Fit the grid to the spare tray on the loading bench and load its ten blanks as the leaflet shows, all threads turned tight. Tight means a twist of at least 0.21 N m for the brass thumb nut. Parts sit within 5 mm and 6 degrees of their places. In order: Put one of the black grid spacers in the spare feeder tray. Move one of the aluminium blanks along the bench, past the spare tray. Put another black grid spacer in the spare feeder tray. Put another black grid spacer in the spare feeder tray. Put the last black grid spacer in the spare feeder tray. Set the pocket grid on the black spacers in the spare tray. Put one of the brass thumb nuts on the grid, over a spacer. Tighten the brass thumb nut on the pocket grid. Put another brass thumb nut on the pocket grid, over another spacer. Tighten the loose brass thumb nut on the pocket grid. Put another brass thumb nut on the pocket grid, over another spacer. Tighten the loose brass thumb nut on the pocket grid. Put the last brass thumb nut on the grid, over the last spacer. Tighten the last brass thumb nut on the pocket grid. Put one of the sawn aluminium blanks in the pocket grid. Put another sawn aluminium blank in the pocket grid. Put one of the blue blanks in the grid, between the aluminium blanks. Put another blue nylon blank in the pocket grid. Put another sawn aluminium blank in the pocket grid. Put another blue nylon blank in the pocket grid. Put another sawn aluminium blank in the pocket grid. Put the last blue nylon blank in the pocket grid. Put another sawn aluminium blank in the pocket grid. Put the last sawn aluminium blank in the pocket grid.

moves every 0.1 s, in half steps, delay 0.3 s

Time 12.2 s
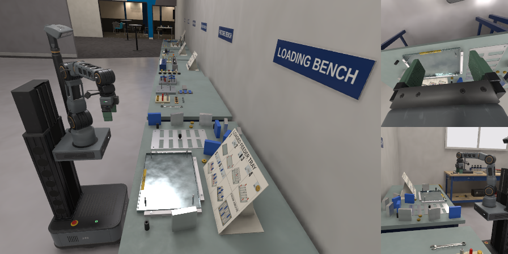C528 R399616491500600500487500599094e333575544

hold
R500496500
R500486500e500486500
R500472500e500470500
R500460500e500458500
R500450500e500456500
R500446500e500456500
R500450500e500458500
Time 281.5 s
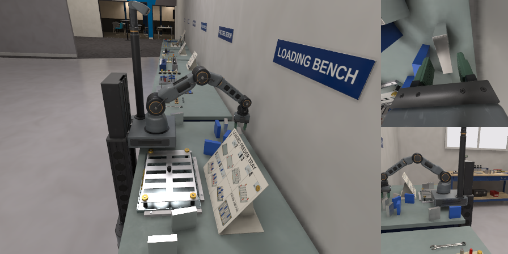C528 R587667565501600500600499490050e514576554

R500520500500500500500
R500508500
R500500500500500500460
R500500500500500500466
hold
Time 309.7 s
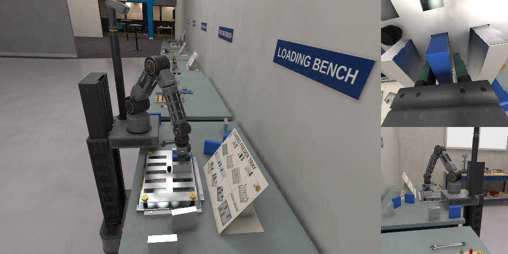C528 R491678484501600500489500599038e458555512

R505412507500498500500
R518398516500494500512
R546420544500482500500
R576458573501470502500
R595488588501464502500
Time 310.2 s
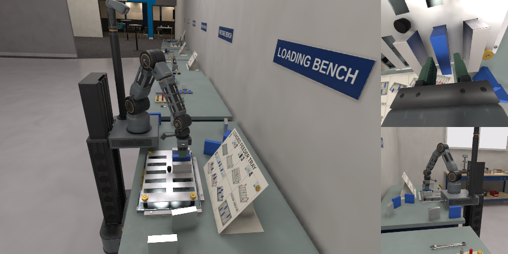C528 R492664485501600500489500599038e451550518

R597502592500462500500
R597508592502462499500
R597508592502462499500
R597508592502462499500
R597508592502462499500
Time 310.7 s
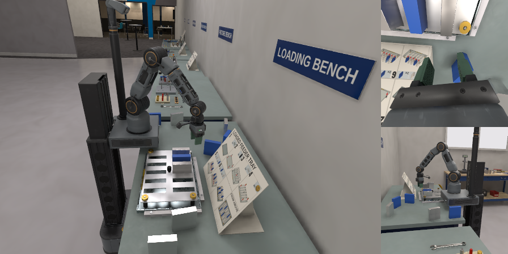C528 R513656505500600499461501592050e453548528

R597508594502462499500
R598510596500462500500
R597510594500464500500
R597510594502462499500
R593510589501464497500
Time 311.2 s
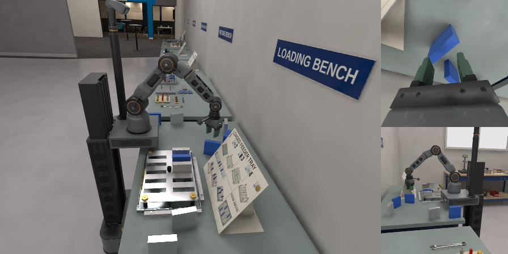C528 R538658529500600500433500574050e469557535

R586512581501468497500
R561522559502476499500
R533528534502486499500
R514520514
R504508505499498498500
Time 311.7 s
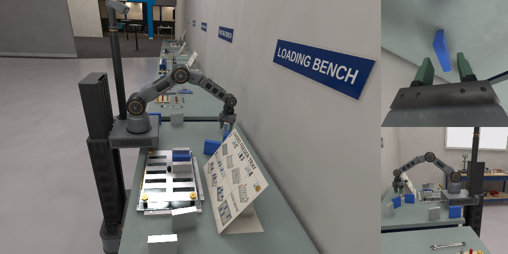C528 R562660551500600500413500550050e485572545

hold
hold
R502518499
R502536499
R500552500
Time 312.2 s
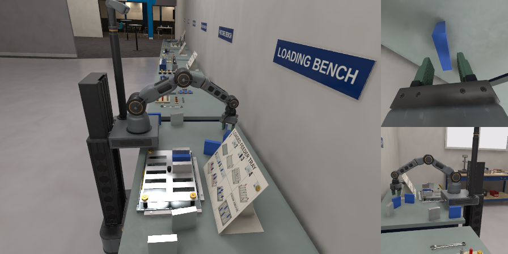C528 R565663554500600500411500546050e488578548

R500554500500498500460
R500550500500498500460
R500538500500500500460
R500522500
R500506500500500500460
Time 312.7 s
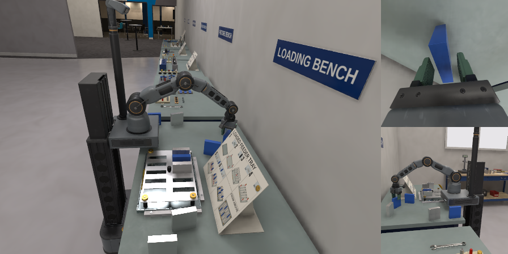C528 R565674554500600500411500545050e491583548

R500500500500500500467
hold
hold
hold
hold
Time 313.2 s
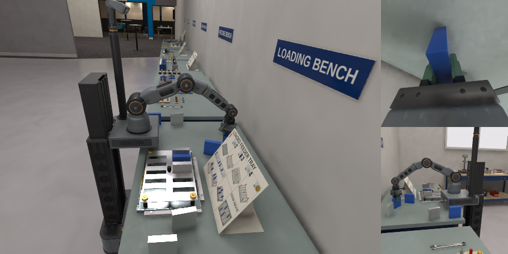C528 R565678554500600500411500545025e492586548

hold
R500472500
R497442499
R493406494
R484388487500504500500
R464386471500510500500
R439402452500514500500
R417428435500518500500
